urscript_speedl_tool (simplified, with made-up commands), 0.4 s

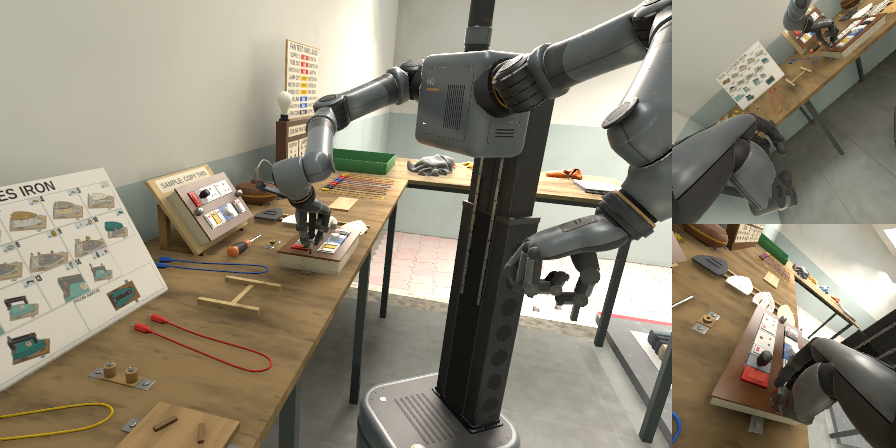R -46 382 1070, 3 100 5, 51 -5 86, 10, tips 17 32 123, 24 57 125, 6 60 125, -14 42 56. L 295 262 535, 0 100 0, 95 0 -32, 11, tips 17 -27 108, 26 -66 109, 6 -44 75, -13 -40 67. Base. Camera 463, 2 30 95, 100 -6 0

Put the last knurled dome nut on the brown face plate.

right: speedl(in_tool([-0.001, 0.002, 0.011, 0.00, -0.03, 0.72]), a=5)
right: rq_move(255)
right: set_thumb([0.000, 0.000, 0.000])
right: set_index([0.000, 0.000, 0.000])
right: set_middle([0.000, 0.000, 0.000])
right: set_ring([0.000, 0.000, 0.000])
left: speedl(in_tool([0.000, 0.000, 0.000, 0.00, 0.00, 0.00]), a=5)
left: rq_move(226)
left: set_thumb([0.000, 0.000, 0.000])
left: set_index([0.000, 0.000, 0.000])
left: set_middle([0.000, 0.000, 0.000])
left: set_ring([0.000, 0.000, 0.000])
set_base([0.000, 0.000, 0.000])
